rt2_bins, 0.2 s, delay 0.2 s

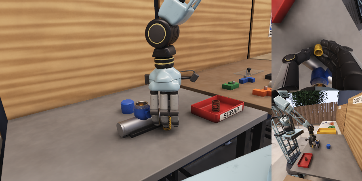R 547 -84 40, 1 -1 -100, -80 60 -1, 26, tips 0 -20 174, 30 21 178, 0 29 178, -30 21 178. Camera 28 210 329, 90 -33 -30, -37 -93 -9

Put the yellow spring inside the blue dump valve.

0 128 128 128 128 128 128 243 128 132 126 128 126 127 128 124 127 128 126 127
